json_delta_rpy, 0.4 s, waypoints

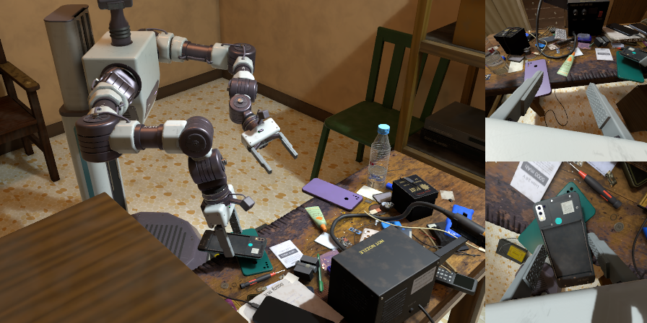R 453 -581 44, 24 -3 -97, -15 -99 -1, 76. L 572 -296 101, 58 -71 -40, -81 -52 -26, 80. Camera 564 -1512 874, -7 84 -53, 100 7 -3

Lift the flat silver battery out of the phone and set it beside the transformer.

{"right": {"position": {"x": -31.7, "y": -33.1, "z": -2.7}, "rotation": {"roll": -0.2, "pitch": -0.2, "yaw": 17.6}, "grip": 0.60}, "left": {"position": {"x": 0.2, "y": 0.1, "z": -0.2}}}
